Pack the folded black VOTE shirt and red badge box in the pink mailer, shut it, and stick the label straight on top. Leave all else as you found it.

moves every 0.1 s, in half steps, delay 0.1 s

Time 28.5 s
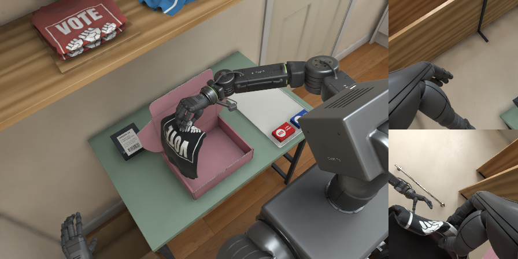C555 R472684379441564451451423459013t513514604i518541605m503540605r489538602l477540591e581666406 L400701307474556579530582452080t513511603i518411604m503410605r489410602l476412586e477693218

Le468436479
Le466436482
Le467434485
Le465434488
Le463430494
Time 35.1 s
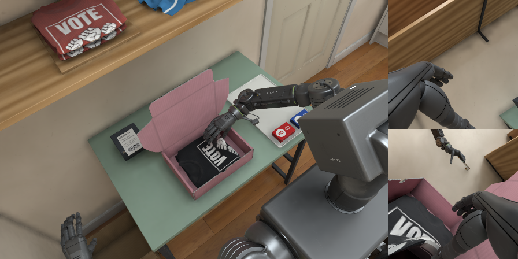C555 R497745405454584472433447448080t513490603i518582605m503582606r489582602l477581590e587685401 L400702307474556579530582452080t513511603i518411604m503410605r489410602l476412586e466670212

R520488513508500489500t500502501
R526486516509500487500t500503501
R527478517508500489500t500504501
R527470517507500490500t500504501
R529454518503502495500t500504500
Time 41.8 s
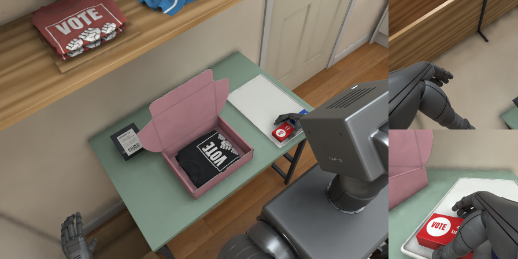C555 R569763422437570467443488582073t513496604i518582605m503582605r489583602l477582589e642678388 L400701307474556579530582452080t513511603i518411604m503410605r489410602l476412586e479698221

Rt499514500i500488500m500488500r500488500l500488502
Rt500513500i500489500m500488500r500488500l499489501
Rt500500501i500489500m500489500r500489500l499497500
Rt500506500i500499500m500502500r500498500l499502500
Rt501515499i500497500m500502499r500503500
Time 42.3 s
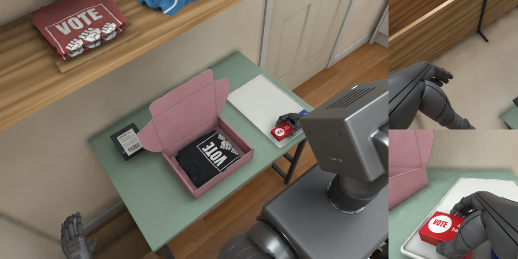C555 R569763422437570467443488582052t513505605i518570606m503569606r490568602l478568592e642678388 L400701307474556579530582452080t513511603i518411604m503410605r489410602l476412586e479698221

Rt501523497i500496500m500502499
Rt501518498i499492500m500497499r500499500
Rt500518498i499487499m500492499
R500496500m500491499
R498478499
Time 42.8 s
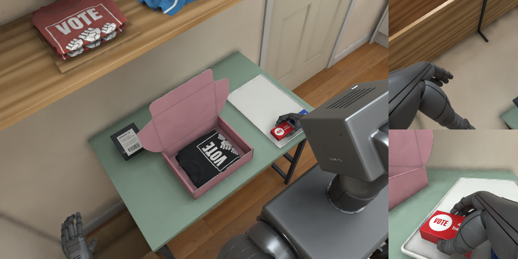C555 R569763422437570467443488582049t513510604i518573606m503572605r490571602l477571592e642678388 L400701307474556579530582452080t513511603i518411604m503410605r489410602l476412586e479698221

R496454498t500518497m501493499
R494424499497498501500i500492499
R488402498496498503500
R476392494
R459392487496500503500
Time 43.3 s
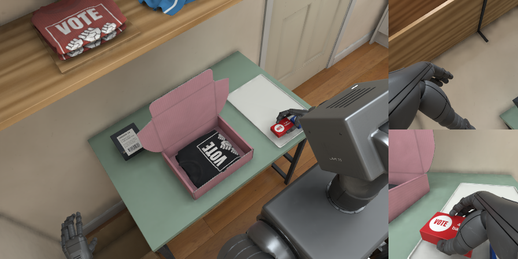C555 R568754422437570466443488581047t513510605i518568605m503572605r489570602l477571592e645671388 L400701307474556579530582452080t513511603i518411604m503410605r489410602l476412586e479698221

R433408478
R406428468497502501500
R383454460
R370472456498504499500
R365486451
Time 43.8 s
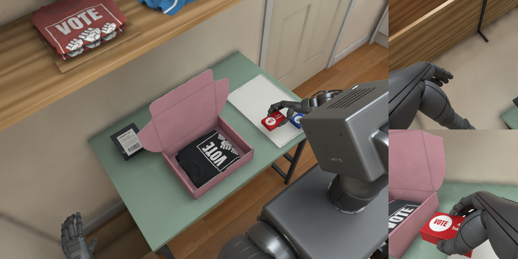C555 R555737419436569465444490582047t513510605i518568605m503572605r489570602l477571592e647665388 L400701307474556579530582452080t513511603i518411604m503410605r489410602l476412586e479698221

R365492451498504499500
R365492451498504499500
R365492451499506497500
R364492453
R364494453501506498500e400592497
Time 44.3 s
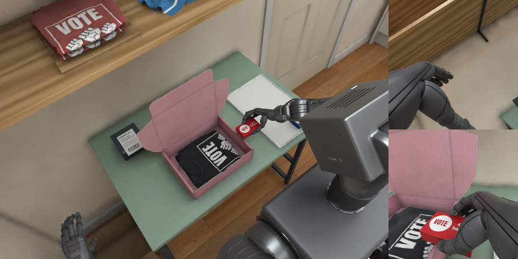C555 R528735409436569466445491583047t513510605i518568605m503572605r489570602l477571592e637682389 L400701307474556579530582452080t513511603i518411604m503410605r489410602l476412586e479698221

R362492452501506498500 Le502506505
R364496453
R369504453499504497500
R378516453
R398538457
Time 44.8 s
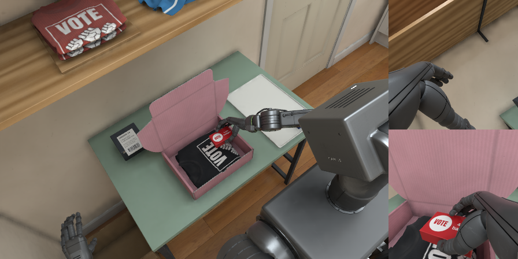C555 R501735401437570468448492585047t513510605i518568605m503572605r489570602l477571592e616699388 L400702307474556579530582452080t513511603i518411604m503410605r489410602l476412586e479698221

R420558460500502500500
R443572467
R462576473
R478566482
R489554487
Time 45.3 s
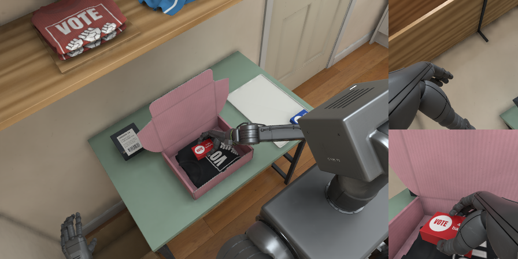C555 R484745394437570468449493586047t513510605i518568605m503572605r489570602l477571592e599709381 L400702307474556579530582452080t513511603i518411604m503410605r489410602l476412586e479698221

R497544494
R501538498
R503536499e491508491
R503532499e492506494
R503522499e493504496
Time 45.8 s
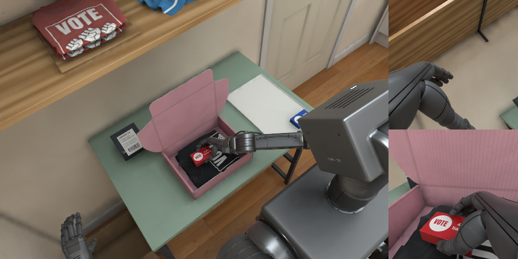C555 R483755392437570468449493586047t513510605i518568605m503572605r489570602l477571592e596712377 L400702307474556579530582452080t513511603i518411604m503410605r489410602l476412586e479698221

R503512499t499518497i498493500r500497500l501500500e495502497
Re496500498
L503498499
hold
hold
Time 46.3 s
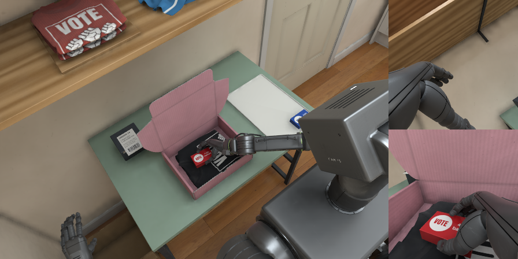C555 R483758392436570468449493586047t513511605i518568606m503572605r489570602l478572592e595713376 L400702307474556579530582452080t513511603i518411604m503410605r489410602l476412586e479698221

Rt499509499i499497500m501496500r500499500
Rt500501500i501500500m500499500r501500500
Rt500499500i500501500m500501500r500501500l500501500
Rt500499500i500502500m500502500r500502500l500502500
Rt500499500i499503500m500502500r500503500l500503500
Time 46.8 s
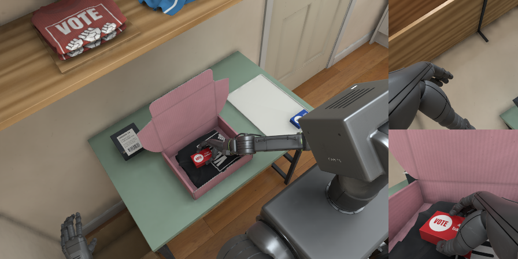C555 R483758392437570468449493586050t513508605i518569605m503573606r489571602l477573592e595713376 L400702307474556579530582452080t513511603i518411604m503410605r489410602l476412586e479698221

Rt500498500i499504500m500503500r500503500l500502499
Rt500490500i499511500m500508500r500508500l500506498
Rt500490500i499514500r500508500l500509496
Ri500509499m500504499r500505500l500507497
Ri500501500l499503499
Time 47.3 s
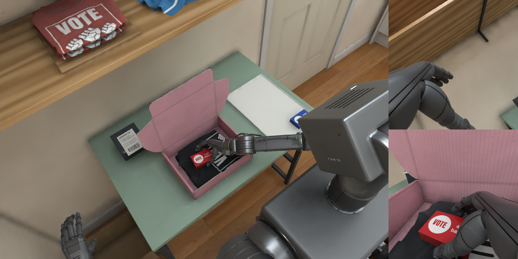C555 R483758392437570468449493586070t513499605i517582606m503581606r489580603l477580590e595713376 L400702307474556579530582452080t513511603i518411604m503410605r489410602l476412586e479698221

R504486500i500498500
R511466501
R516440504 L509494509
R521416507 L521490525
R527402510503502499500 L538480552501500503500
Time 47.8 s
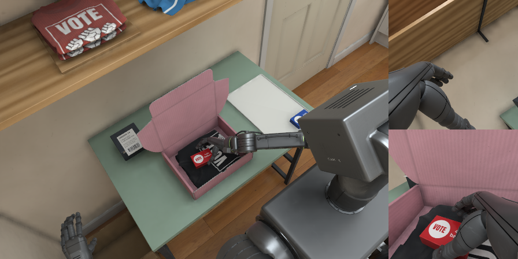C555 R484753392437571468449493586071t513497605i517581606m503581605r489581603l476582589e597712377 L400701307474556579530582452080t513511603i518411604m503410605r489410602l476412586e479698221

R537396515509502500500e543468539 L557472580
R550402524519504499500e553468533 L573462606502500505500
R568410538532508499500e565470523 L586458625502498505500
R586422552547512498500e578474510 L593452636503498506500
R603428566561516496500 L598450640503500506500
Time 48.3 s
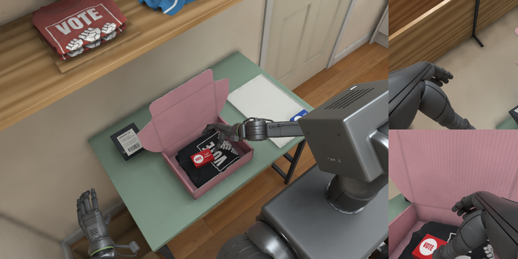C555 R492734397437574478452484586071t513497605i517581606m503581605r489581603l476582589e606706384 L412696325472555579529583452080t513511603i518411604m503410605r489410602l476412586e476696221

R613434573568518495500 L599450641503500506500
R619436579573518495500m501499500 L599452641503500506500
R621438580575518495500e598468482 L599454638
R621440580575520495500e594464480 L596454635502498505500
R613444573573518495500 L593454636501498507500
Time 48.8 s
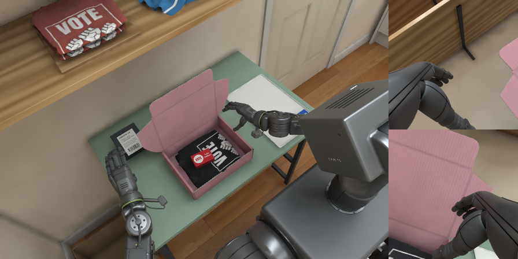C555 R514722413439577521460448575071t513497605i517581606m504581605r489581603l476582589e624701382 L430687353470551580526585455080t513511603i518411604m503410605r489410602l476412586e456685231

R601450565565516496500 L594454638
R583460553554514497500 L599458643501502507500
R563470540540510496500 L603464647501502507500
R541482529526508498500 L605474648501502507500e523560687
R524490515514504499500 L606486651501502507500e541550683
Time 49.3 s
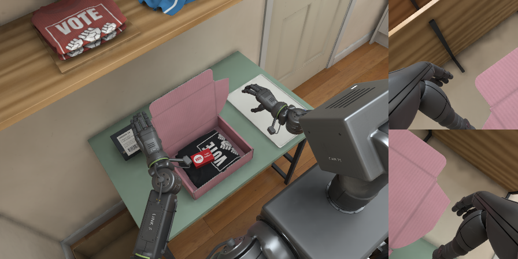C555 R531712426444564553465424554070t513497605i517581606m504580605r489581603l476582589e638695378 L448679380467549580523587456080t513511603i518411604m503410605r489410602l476412586e449694260

R511496506507502499500 L600496644501502507500e555540670
L594506634501500507500e566534653
L582510614502500505500e563524624
L564510588502500505500
L543508559
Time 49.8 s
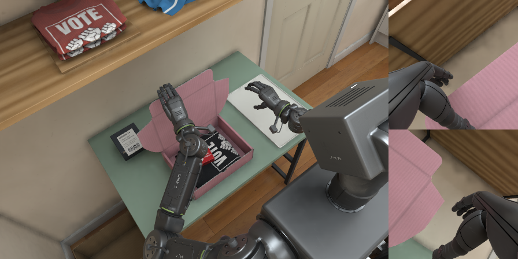C555 R533712428446562557465422551070t513497605i517581606m504580605r489581603l476582589e640694377 L465680406465548580520588456080t513511603i518411604m503410605r489410602l476412586e459703291

L524502531
hold
hold
hold
L501500498
hold
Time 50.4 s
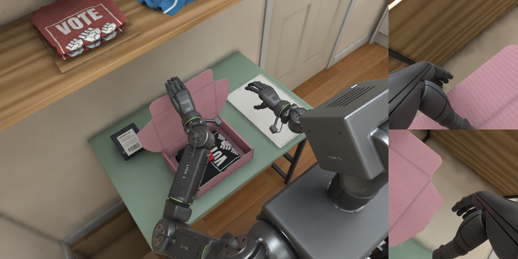C555 R533712428446562557465422551070t513497605i517581606m504580605r489581603l476582589e640694377 L469681412464547581519588457080t513511603i518411604m503410605r489410602l476412586e464704299

R501498498 L497508501
L493522505
L493534505
L497540501
L507536488
L516528474
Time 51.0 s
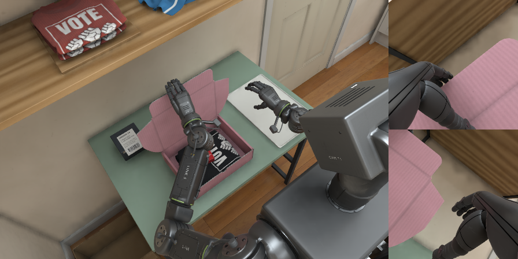C555 R534712428445562557465422551070t513497605i517581606m504580605r489581603l476582589e640694377 L469685413464547581519588457080t513511603i518411604m503410605r489410602l476412586e466705298

L524522463
L527522458e506518467
L530526457i500507503e504518466
L529530459i500509504
L526534459i500512505
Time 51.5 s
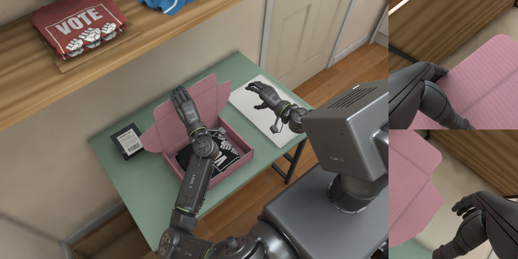C555 R534711427445561557465421551070t513497605i517581606m504580605r489581603l476582589e640694377 L473689407464546581518589458080t513511603i518403601m503410605r489410602l476411585e468709293

L525540461i500515506l500503502
L523546465i500517507
L519556472i500520507l500505503
L513566480i499522508l499505503
L507570488i499524508r500502501l499506504
